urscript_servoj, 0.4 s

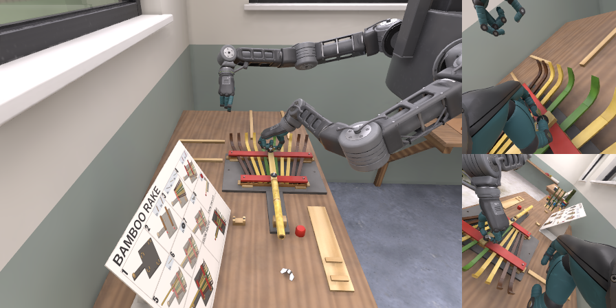R joints 68 20 -52 46 89 -84 -73, 666 -151 180, 0 0 -100, 0 100 0, 25, tips 16 19 106, 16 75 108, 6 43 74, -10 40 66. L joints 58 20 -90 98 23 -71 74, 495 -47 44, 0 0 -100, -97 24 0, 5, tips 24 -33 106, 18 -62 108, 6 -44 68, -10 -40 60. Torso joints 397. Base. Camera 621 937 650, 3 -84 -54, -100 -4 0
servoj([1.1879, 0.3498, -0.9046, 0.8047, 1.5621, -1.4727, -1.2669]) # right
rq_move(190) # right
set_thumb([0.016, 0.019, 0.106]) # right
set_index([0.016, 0.075, 0.108]) # right
set_middle([0.006, 0.043, 0.074]) # right
set_ring([-0.010, 0.040, 0.066]) # right
servoj([1.0207, 0.3409, -1.5728, 1.7042, 0.4087, -1.2384, 1.2950]) # left
rq_move(242) # left
set_thumb([0.024, -0.033, 0.106]) # left
set_index([0.018, -0.062, 0.108]) # left
set_middle([0.006, -0.044, 0.068]) # left
set_ring([-0.010, -0.040, 0.060]) # left
set_torso([0.397])
set_base([0.000, 0.000, 0.0000])

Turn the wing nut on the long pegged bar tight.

servoj([1.1871, 0.3525, -0.9047, 0.8084, 1.5621, -1.4741, -1.2655]) # right
rq_move(189) # right
set_middle([0.006, 0.043, 0.075]) # right
servoj([1.0487, 0.3882, -1.5901, 1.7090, 0.4966, -1.0642, 1.0850]) # left
rq_move(248) # left
set_thumb([0.018, -0.035, 0.105]) # left
set_index([0.019, -0.060, 0.107]) # left
set_middle([0.006, -0.044, 0.069]) # left
set_ring([-0.010, -0.041, 0.062]) # left
set_base([0.000, 0.000, -0.0001])
